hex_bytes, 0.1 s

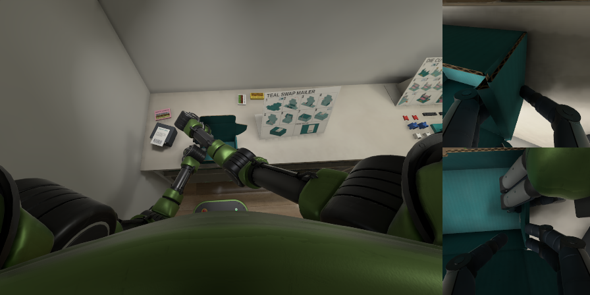R -102 875 408, -6 100 3, -99 -5 -9, 24, tips 0 -21 146, 12 20 147, -12 20 147. L -121 943 369, 28 86 42, -96 28 7, 6, tips 0 12 144, 12 -11 145, -12 -11 144. Base. Camera 978, 0 92 39, 100 0 0

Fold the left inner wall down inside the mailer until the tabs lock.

8057FA8438047EF846CF6800800800800800800800800800800800800800800800FFF800800800800800800800800800800800800
